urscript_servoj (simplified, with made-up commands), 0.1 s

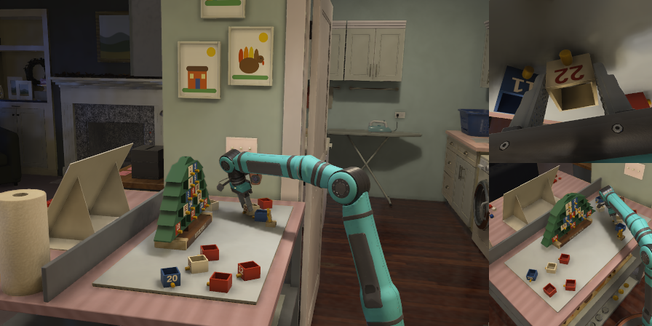R joints 21 14 79 -18 94 111, 699 -325 54, -24 -25 -94, 73 -68 -1, 50. Base. Camera 71 1576 638, 31 -93 -19, -95 -32 2
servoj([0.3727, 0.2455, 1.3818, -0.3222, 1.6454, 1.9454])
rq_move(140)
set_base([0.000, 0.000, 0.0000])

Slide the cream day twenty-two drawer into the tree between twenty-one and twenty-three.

servoj([0.3294, 0.1822, 1.4634, -0.3474, 1.4752, 1.5424])
rq_move(153)
